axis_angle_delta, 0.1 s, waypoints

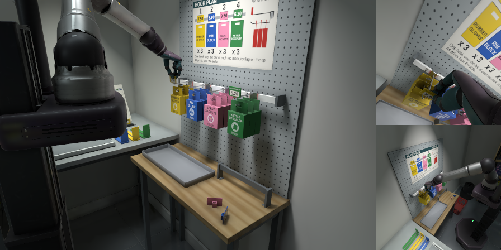R 458 510 458, 13 3 -99, 97 18 14, 0, tips 15 38 124, 24 51 126, 6 52 125, -10 43 56, -22 41 51. Base. Camera 84 -668 606, 34 89 -31, 93 -36 0

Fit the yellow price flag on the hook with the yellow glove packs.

position: 0.0 0.0 -0.4; rotation: 0.24 -0.05 0.97 0.2; thumb: 0.2 1.1 -0.3; index: -0.2 -0.6 -0.2; middle: 0.0 -0.5 -0.3; ring: 0.0 0.0 0.0; little: 0.1 -0.1 0.1
base: 0.0 0.0 0.0
